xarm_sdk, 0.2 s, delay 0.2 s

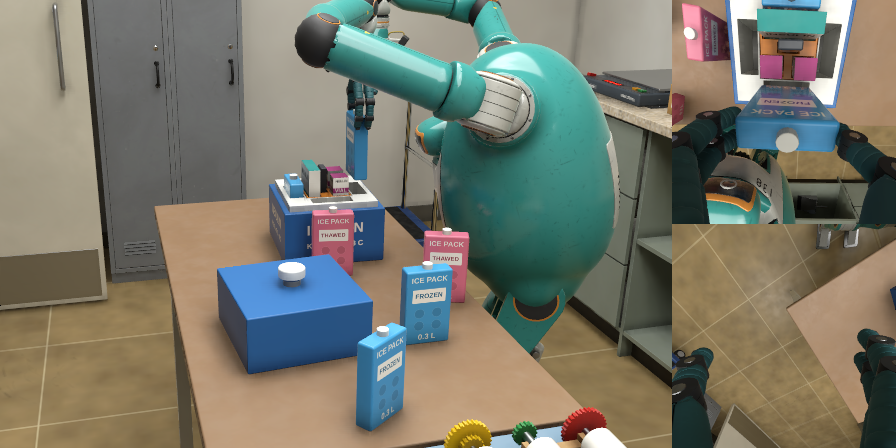R 371 -400 1096, 0 0 -100, 0 100 0, 126, tips 0 -75 146, 12 74 147, -12 74 147. L 329 10 1098, 0 1 -100, 45 -89 -1, 79, tips 0 51 145, 12 -45 147, -12 -45 147. Base. Camera -54 1754 1504, 22 -91 -34, -97 -24 1
right.set_servo_cartesian([371.3, -399.9, 1096.5, -179.9, -0.1, 179.9])
right.set_gripper_position(850)
right.move_thumb(0.0, -74.9, 145.6)
right.move_index(11.5, 73.7, 146.7)
right.move_middle(-11.5, 73.7, 146.7)
left.set_servo_cartesian([329.4, 10.3, 1097.9, -179.6, -0.3, 26.8])
left.set_gripper_position(530)
left.move_thumb(0.0, 50.5, 145.4)
left.move_index(11.5, -45.1, 146.6)
left.move_middle(-11.5, -45.2, 146.9)
base.move(0.0, 0.0, 0.0)

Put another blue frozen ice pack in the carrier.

right.set_servo_cartesian([371.0, -399.8, 1096.3, -179.9, -0.1, 179.9])
left.set_servo_cartesian([328.5, 10.3, 1078.3, -179.7, 0.2, 26.7])
left.set_gripper_position(429)
left.move_thumb(0.0, 19.5, 140.7)
left.move_index(11.5, -18.1, 142.6)
left.move_middle(-11.5, -18.2, 142.9)
base.move(0.0, 0.1, 0.0)
